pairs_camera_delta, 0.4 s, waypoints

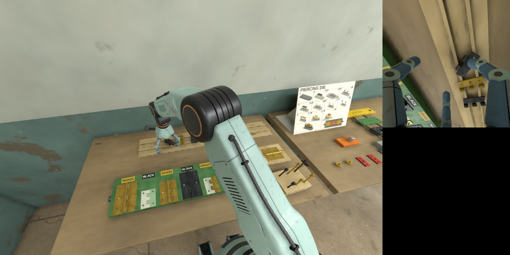R -136 92 771, 0 70 71, 58 -58 57, 100, tips 0 -64 147, 48 27 147, -47 27 146. Base. Head -12 46. Camera 1538, 0 -70 -72

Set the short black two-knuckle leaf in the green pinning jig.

position x=-16 y=-12 z=+28 rotation rx=+0.6 ry=-0.7 rz=-1.1 grip=-26 thumb thumb_x=+0 thumb_y=+15 thumb_z=+0 index index_x=-10 index_y=-5 index_z=+0 middle middle_x=+10 middle_y=-6 middle_z=+0 | base forward=+0 left=+0 turn_left=+0.0 | head pan=+0.1 tilt=-0.1
